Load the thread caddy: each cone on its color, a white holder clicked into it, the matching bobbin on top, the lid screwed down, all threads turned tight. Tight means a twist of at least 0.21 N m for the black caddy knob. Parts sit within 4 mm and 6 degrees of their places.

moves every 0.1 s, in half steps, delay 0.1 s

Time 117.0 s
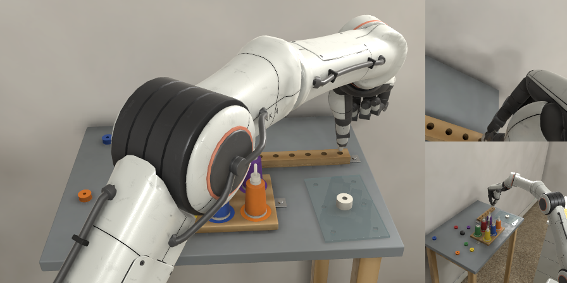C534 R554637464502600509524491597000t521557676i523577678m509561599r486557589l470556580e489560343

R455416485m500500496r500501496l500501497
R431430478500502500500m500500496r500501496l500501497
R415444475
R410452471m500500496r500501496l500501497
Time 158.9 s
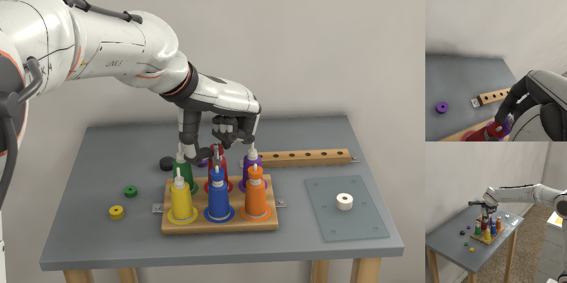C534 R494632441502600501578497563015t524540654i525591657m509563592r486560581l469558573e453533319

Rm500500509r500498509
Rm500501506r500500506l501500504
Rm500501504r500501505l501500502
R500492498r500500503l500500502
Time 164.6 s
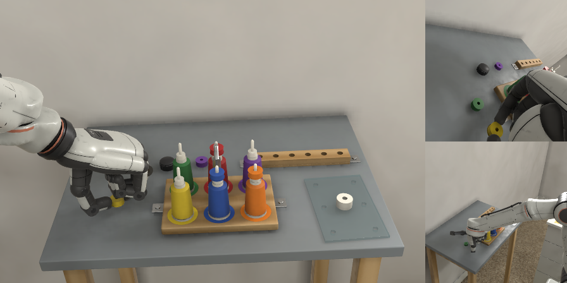C534 R450646428502600500582499557007t524545654i525586656m509561593r486558583l470558575e442532315

R563424488500482500500m500502498r500502498l500501498
R569428486502482500500
R571438484502482498500
R571448484500484498500m500501499r499502499
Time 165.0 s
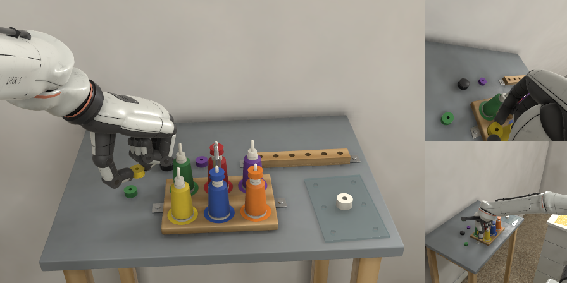C534 R463629425501600501574499568008t524545654i525586656m509563590r486559580l469559572e447529302

R563464488500488498500
R553480491502492498500
R537500492
R518514495
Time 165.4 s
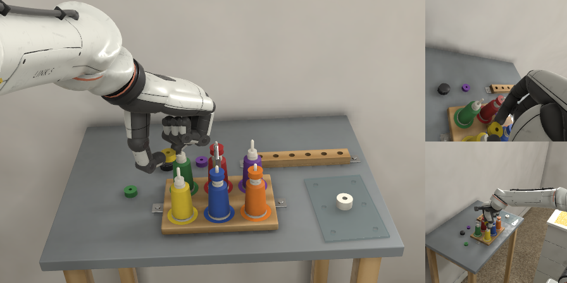C534 R476621423502600501567498575008t524545654i525586656m509564589r485561579l469559572e448528295

R504514498500500500500
hold
R500500498
R500500498500500498500
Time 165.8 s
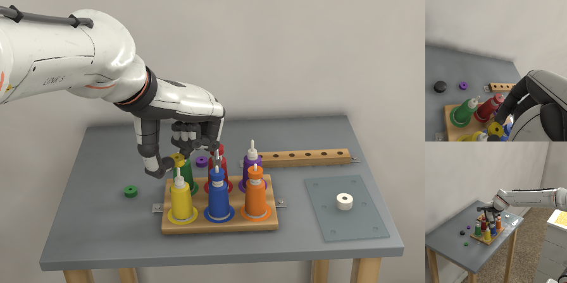C534 R478623423502600502566498575008t524545654i525586656m509564589r485561579l469559572e448528295

hold
hold
hold
R500502500
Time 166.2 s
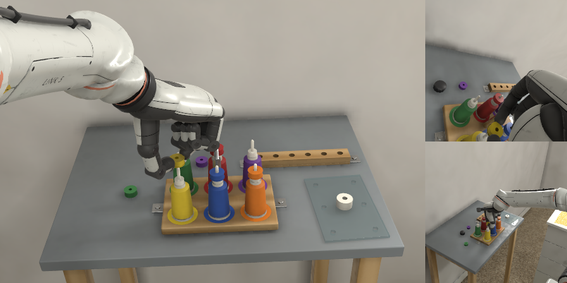C534 R478623422503600502566497575008t524545654i525586656m509564589r485561579l469559572e448528295

R500504500
R500508498
R500510498
R500510498
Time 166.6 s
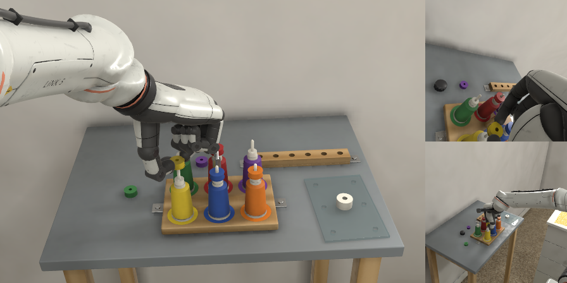C534 R478625422503600501566497575008t524545654i525586656m509564589r485561579l469559572e448528295

R500510498
R500510498
R500510500
R500510500
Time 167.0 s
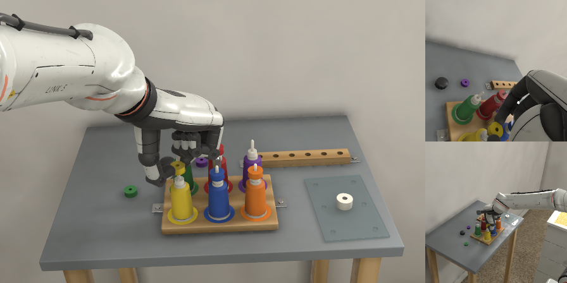C534 R478627422503600501566497575008t524545654i525586656m509564589r485561579l469559572e448528296

R500510498
R500510498
R500510498
R500510498
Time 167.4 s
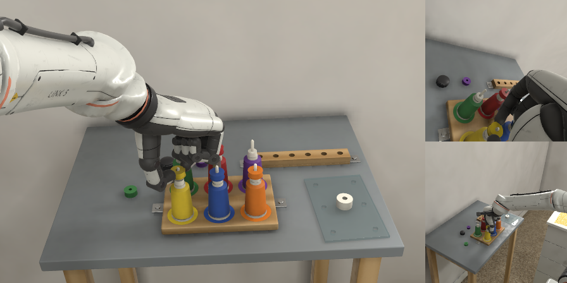C534 R478630422503600501566497575008t524545654i525586656m509564589r485561579l469559572e448528297

R502508500
R502504500
hold
hold
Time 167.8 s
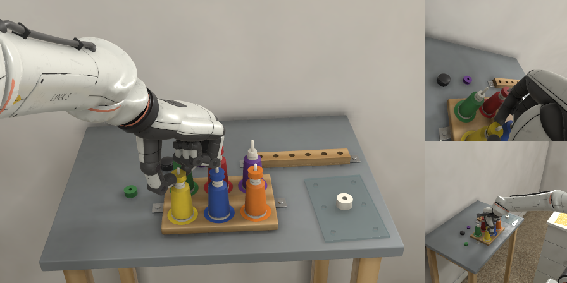C534 R478631423503600501566497575008t524545654i525586656m509564589r485561579l469559572e449529298

Rt501504499i501496499
R500498498t500501500i500499500
Rt500499500i500501500
Rt500498500i500502500
Rt500498499i500502499
